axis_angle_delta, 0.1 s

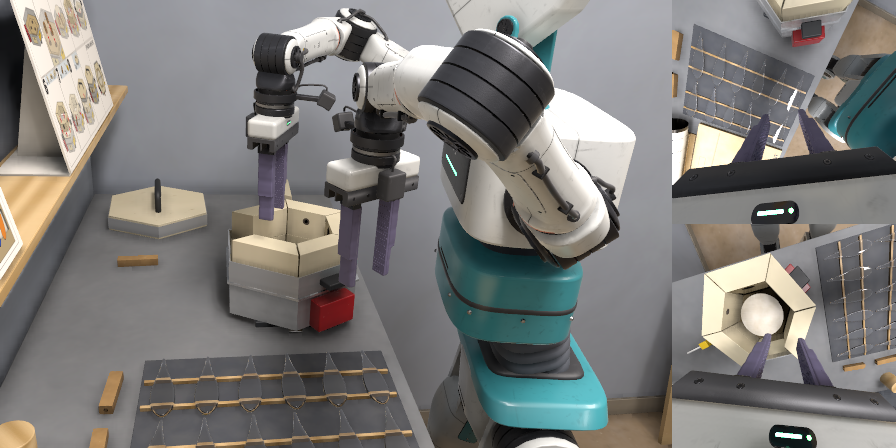R 431 -82 1073, 0 0 -100, 23 97 0, 47. L 278 141 1077, 0 0 -100, -77 -64 0, 53. Base. Camera 342 937 1493, -2 -92 -40, -100 -1 7

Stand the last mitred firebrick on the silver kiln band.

right position: 0.2 -5.7 0.3; rotation: 0.01 0.04 1.00 12.5; gripper: 5.8
left position: 0.0 -0.1 0.0; rotation: 0.98 -0.13 -0.15 0.1
base: 0.0 0.0 0.0
